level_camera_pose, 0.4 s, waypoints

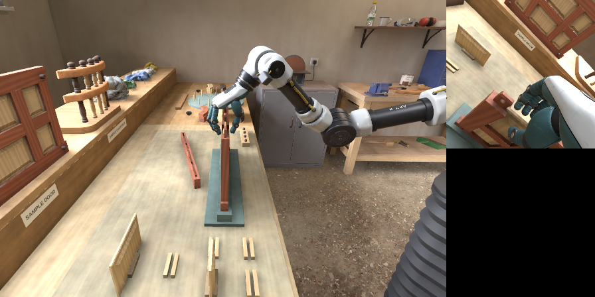R 10 286 709, 0 100 1, -99 0 -13, 26, tips 15 26 124, 22 68 125, 4 67 125, -13 68 121, -27 70 109. Base. Camera 598, 0 44 90, 100 -1 0
R502572427500600501401500487026t500500500i500500500m500500500r500500500l500500500 B500500500

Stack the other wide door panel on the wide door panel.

R496562428494600500401494492032t500497500i499503500m500503500r500503500l500503500
